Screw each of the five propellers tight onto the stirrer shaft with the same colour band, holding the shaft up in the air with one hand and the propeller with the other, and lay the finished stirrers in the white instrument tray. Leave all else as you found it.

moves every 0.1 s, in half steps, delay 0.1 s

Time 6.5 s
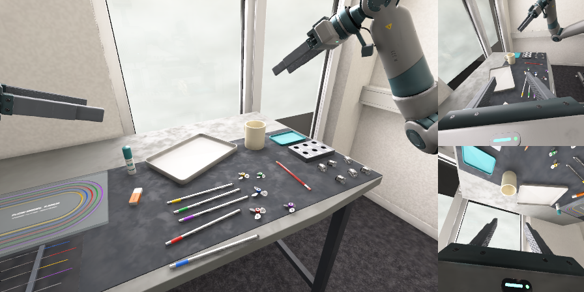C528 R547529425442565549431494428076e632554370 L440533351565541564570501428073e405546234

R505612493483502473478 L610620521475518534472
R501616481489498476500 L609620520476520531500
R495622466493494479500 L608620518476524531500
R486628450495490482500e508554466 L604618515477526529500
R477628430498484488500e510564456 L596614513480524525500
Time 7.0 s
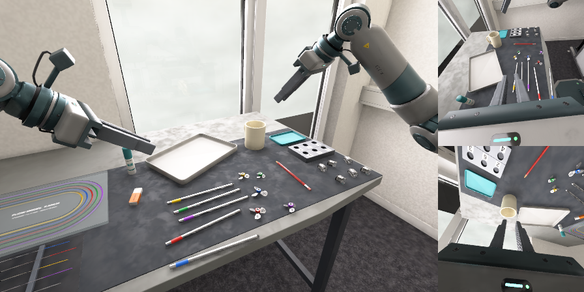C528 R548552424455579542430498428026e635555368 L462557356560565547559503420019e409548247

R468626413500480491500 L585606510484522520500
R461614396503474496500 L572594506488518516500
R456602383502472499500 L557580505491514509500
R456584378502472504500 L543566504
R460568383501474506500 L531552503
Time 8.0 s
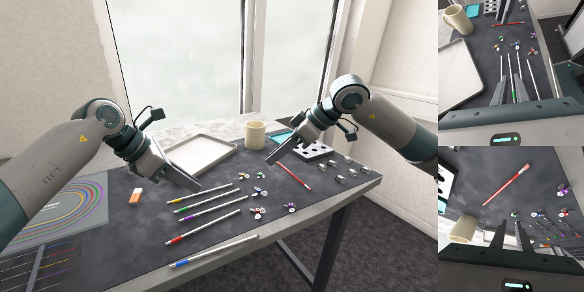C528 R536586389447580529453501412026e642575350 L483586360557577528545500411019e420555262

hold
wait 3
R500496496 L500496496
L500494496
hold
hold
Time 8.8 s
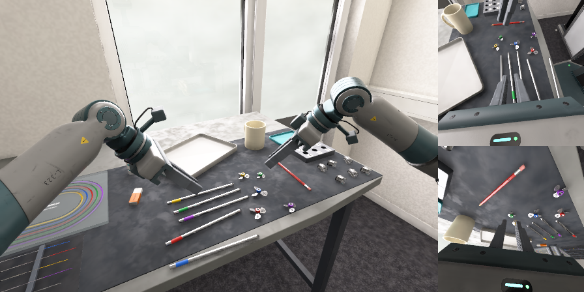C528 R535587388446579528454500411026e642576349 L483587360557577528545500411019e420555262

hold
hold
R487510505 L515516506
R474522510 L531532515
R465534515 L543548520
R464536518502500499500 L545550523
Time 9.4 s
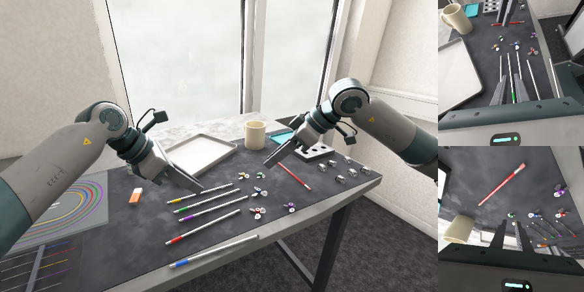C528 R534588388446579528454500411026e641577349 L485588360557577528545500411019e421556263

R471538514 L537548518
R478536510 L527544512
R484532504 L518536508
R490524503 L511528503
L505518502
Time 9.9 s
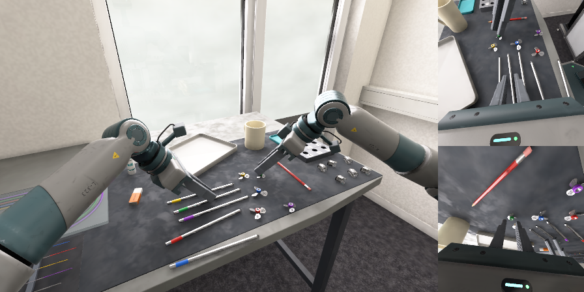C528 R528596391446580528454500411026e636580348 L492598364557577528545500410019e427561266

R497506499
hold
hold
hold
R501498497500500500474 L501500497500500500481
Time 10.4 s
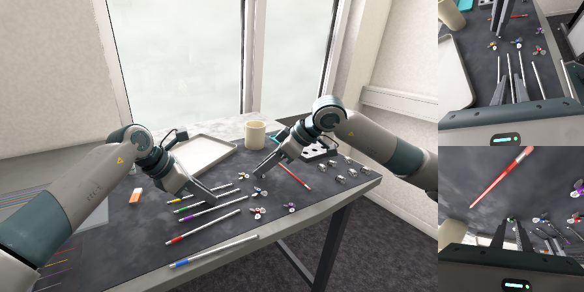C528 R527598392446580528454500411026e636581348 L492600365557577528545500411019e428562266

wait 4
R499498498
hold
hold
R502474504 L502478499
R504450511 L505454502
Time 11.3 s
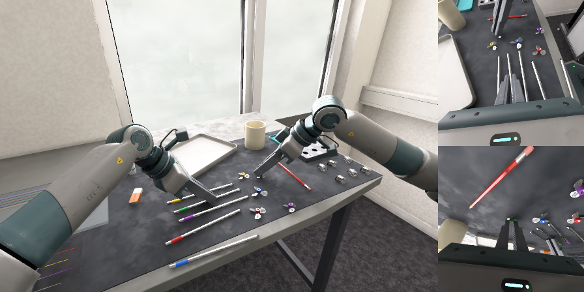C528 R527598392446580528454500411011e636581348 L492600365557577528545500411007e428562266

R509420529504498498500e485466543 L510428506496498497500
R514402542507496496500e483452555 L515412510489492492500
R519390560514492492500e483438564 L522406515480486484500
R523386570518488488500e485428568 L527404519470478475500
R524394572525486484500 L529410520462472468500
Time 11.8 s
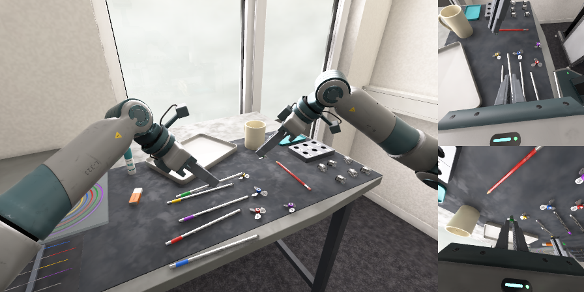C528 R530582399448580531456505410011e634574355 L495586367559576526549492413007e427556270

R519406567530484484500 L531416519457468464500
R516416562533484482500 L531422519456466462500
R514424559533484482500 L533426518456466462500
R512430555533484482500 L532428521456464462500
R511436553533484482500 L530428522456464462500
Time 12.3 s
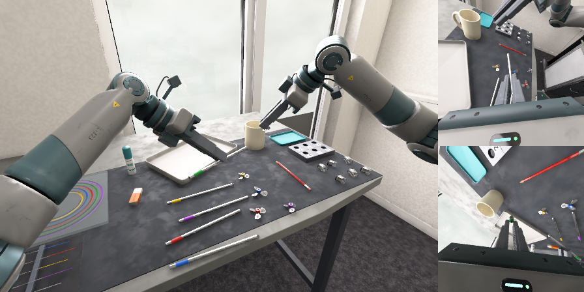C528 R533565413453578541468528410011e632561366 L501571371572567520560456433007e431551279

R506442549533482482500 L531430524455464463500
R505446545533482482500 L531432524455466461500e526498527
R502452540533482482500 L532434526454466462500e527500524
R498458533533482482500 L531436527455466461500e525504520
R492466527533482482500 L531438527455464463500e522504515
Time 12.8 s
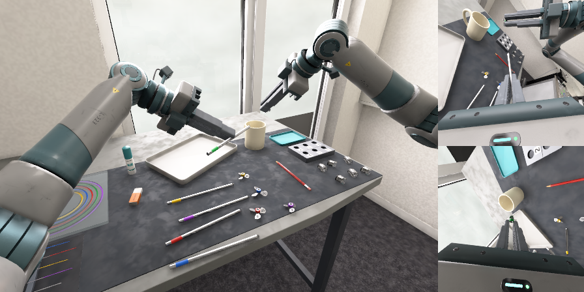C528 R534555422457574552483551415011e632552371 L507558377583553519556425466007e435549284

R491470521533482482500 L530440525456464462500
R488476516533482482500 L527442524456464462500
R487480509533484482500 L527446524455466461500
R484486504533484482500 L524448523455466461500
R480492497533482482500 L522450524454466462500
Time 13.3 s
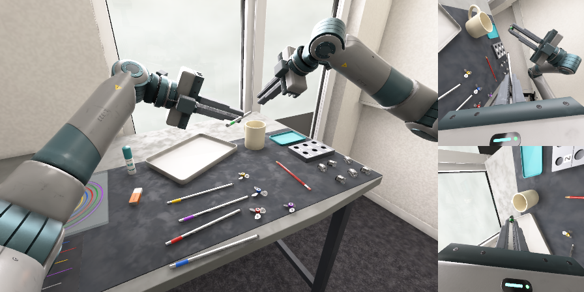C528 R532550427459566563500569428011e632549372 L513547382589538526538408503007e438551286

R475496488535482481500 L522454522455464463500
R472500479535482481500 L520456523456466462500
R465506462532484483500 L518460520461468467500
R460508449526486486500 L514466517467474470500
R464504442519490489500 L510476510478482480500
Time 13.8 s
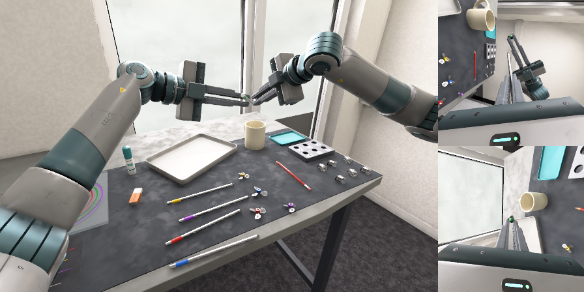C528 R527550424459556572517583446011e631550372 L517539387589525537510408537007e439553285

R472498445511494494500
R481494458
hold
hold
hold
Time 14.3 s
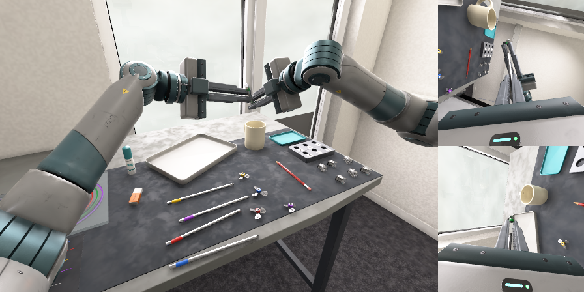C528 R523550416458552574522585452011e627552372 L518537389589522541502410544007e439554285

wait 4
R498498496
hold
hold
R499494489
R498490480502500499500
R496486472
R494484469
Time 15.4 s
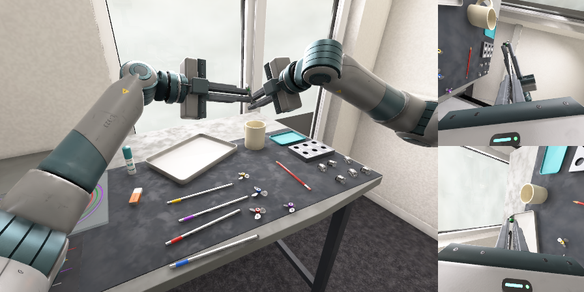C528 R522550414458552574522585452011e626552373 L518537389589522541502410544007e439554285

R493484472
R494486473
R495488478
R497490481
R496490484
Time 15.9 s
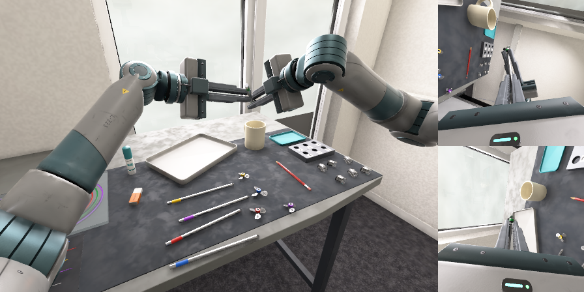C528 R521548409458552574522585453011e623552373 L518537389589522541502410544007e439554285

hold
R497494490
R498496492
R498496492499496494500 L499498498501502506500
R498496492498494488500 L499496498502506512500
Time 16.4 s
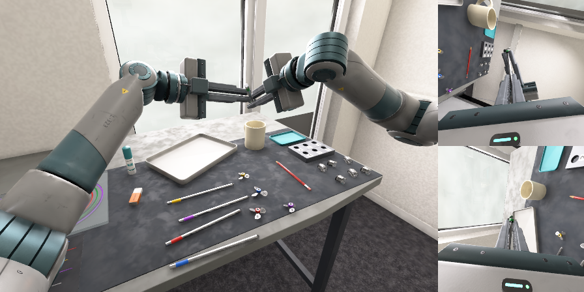C528 R521547408458552574522585453011e621552374 L518537388589522541502410544007e439554284

R499496494495488478500 L499496498505510522500
R499498494493484470500e488456523 L500496500507514530500
R501498493491482464500e489438529 L502498499509518536500
R501500493490480462500 L502498499511520540500
R501498493492480461500e486428528 L502496499511520540500
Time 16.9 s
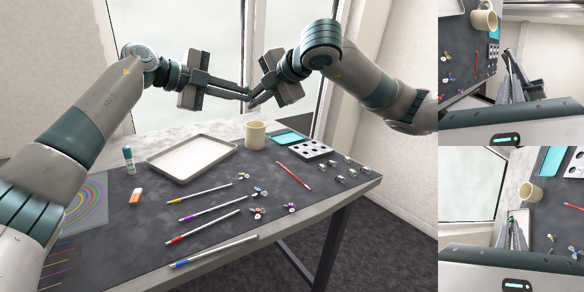C528 R521547408462562569540578452011e620546377 L518536389587536534521411540007e439546289

R500498491490480462500e490424528 L501496497511520540500
R501498493492482465500e488428525 L501496497508516535500
R501498493492486473500 L501496497507514528500
R504500498495490482500e497456511
R502500504 L500498500503504510500
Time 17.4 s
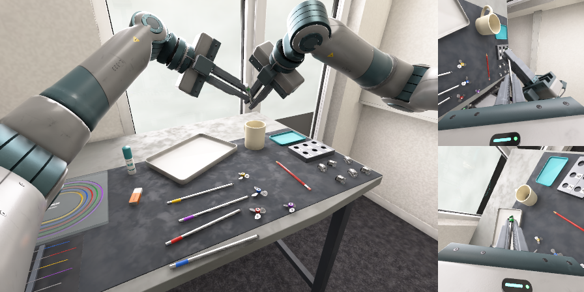C528 R521548407470573561562564454011e617533382 L518536388580554527545417532007e440533295

R503500505
hold
hold
L499496494
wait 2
R500496496
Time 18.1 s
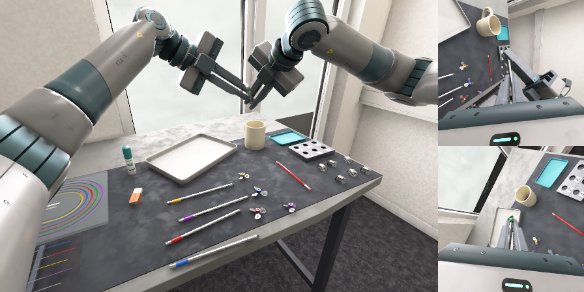C528 R521548408471574560564562455011e618529382 L518536389579556527548418530007e440531296

R501496493500502500540
R498496492500502500540
R499496494500500500534
hold
R500496496498498501500 L498498496
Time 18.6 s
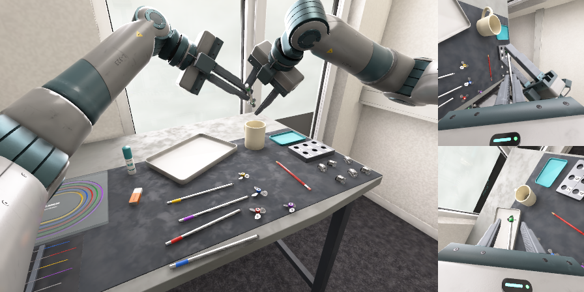C528 R521548407471574560564562455056e618529383 L518536389579556526548418530007e440531296

R496492489491490509500 L492502493503502501500
R494488481481480520500 L480506488504502503500
R487486477472468536500 L465514483512508505500
R485484476468460550500 L455518477519512510500
R485484481473460558500e630524451 L451520477528518514500
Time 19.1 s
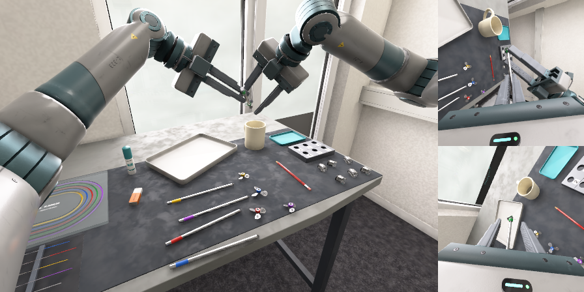C528 R520547405457576548562564455056e624530381 L515538387578556527550418526007e439531295

R489482483481464561500 L451520477535522517500
R491484487490468560500 L456518479538524520500
R491488489495468557500 L457518480539524522500
R491492489499468556500 L458518482539526522500
R491494489503466551500 L458518482539526522500
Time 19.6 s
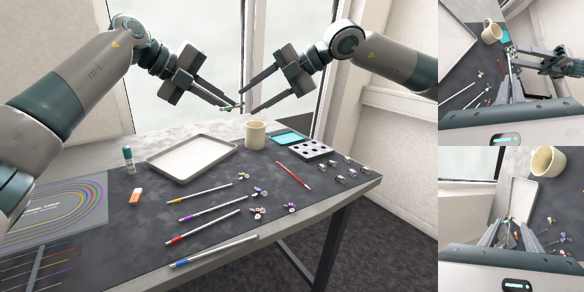C528 R518545402422557525545580460056e648534371 L506542384575559529562422499007e433534289

R490498490506466547500 L458516482539526522500
R488500491508464544500 L460516481539524522500
R484500491509462541500 L458516482539524522500
R481502490511460537500 L460516481541526521500
R477502488514458533500 L459516484541526521500
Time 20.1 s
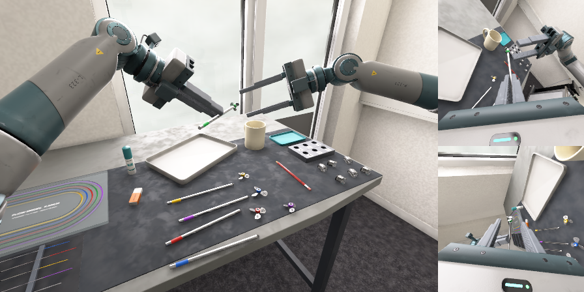C528 R515545400405530505528592472056e656541364 L498546381571562533570436468007e428536284

R474502482517456532500 L461516483541526521500
R471500477520454528500 L459516484539524522500
R467502473522452522500 L460514481539524522500
R459504470523448517500 L457516480539524522500
R451506465522440511500 L454518479538524520500
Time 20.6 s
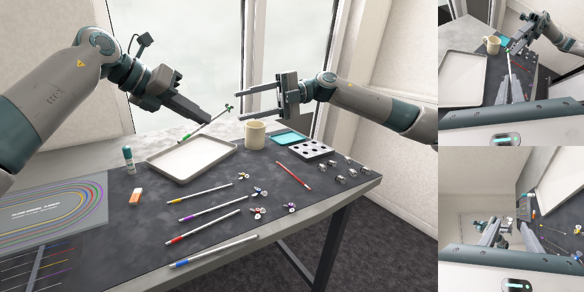C528 R510547398403513477516598490056e643558363 L490549378568563538570460442007e424540277

R442510461519432501500 L452518479535522517500
R437512460512428493500 L450520480527518512500e486526467
R439512460508438489500 L459516479518512508500e490522474
R448512465502450487500 L468512483
R467508473501470490500
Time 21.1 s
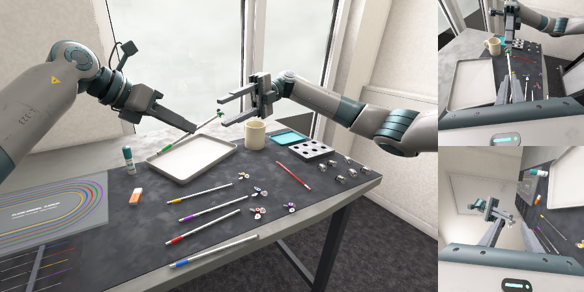C528 R499549391422516440516599505056e614558372 L481553375567561542565479427007e420544270

hold
hold
hold
hold
hold
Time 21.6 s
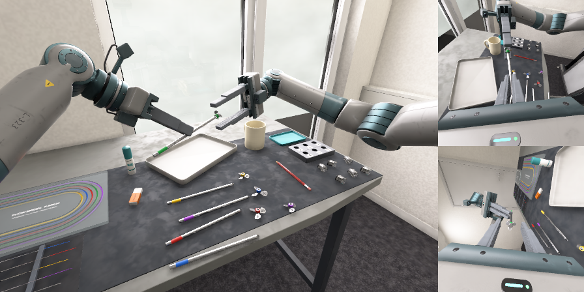C528 R496550389428519433519598508056e604555375 L480554374567562542565480426007e419545268

R499498498500500500464
hold
hold
hold
R501496497481504483500
R500496496449512453500
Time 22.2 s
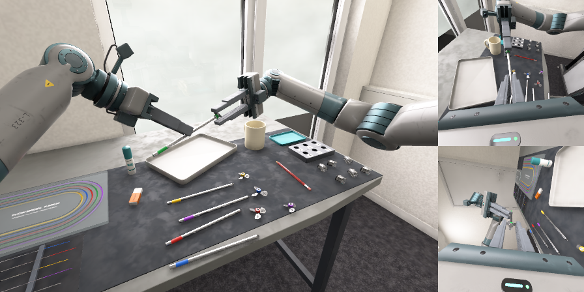C528 R496550389428519433519598507026e603555375 L480554374567562542565480426007e419545268

R500496496420520425500
R500498496401526408500
R501498497395528400500
R501498497391528398500
R501498497390530396500
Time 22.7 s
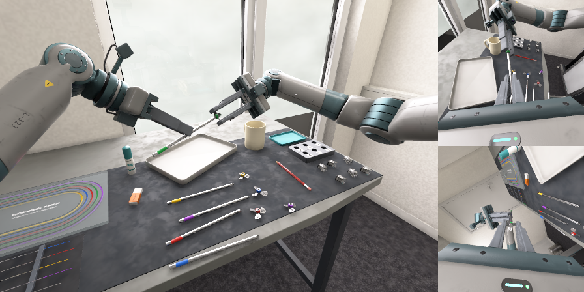C528 R496550389429519432557572460026e606551377 L480554374567562542565480426007e419545268

R500498496388530397500e513462516
R500498496390530396500
R500498496388528397500
R501498497390528396500
R500498496388528397500
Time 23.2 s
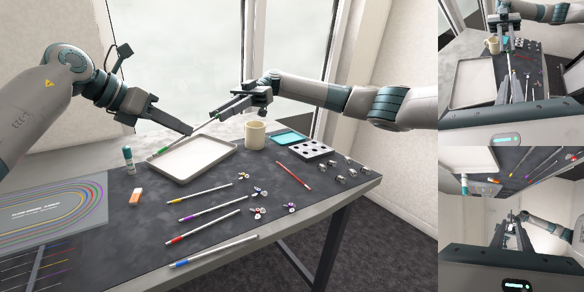C528 R496550389428518433564478426026e609544379 L480554374567562542565480426007e419545268

R500498496390528396500
R500498496388528397500
R500496496388528397500
R500496496388528397500e501454513
R501496497390528396500
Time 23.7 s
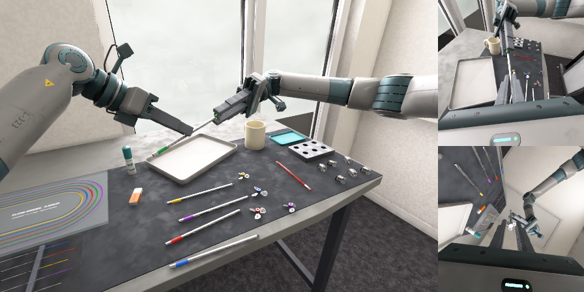C528 R496550389428518433508406467026e611537381 L480554374567562542565480426007e419545268

R501498497390528396500
R501498497390528396500
R500498496389530394500
R500498496389528394500
R500496496390528396500
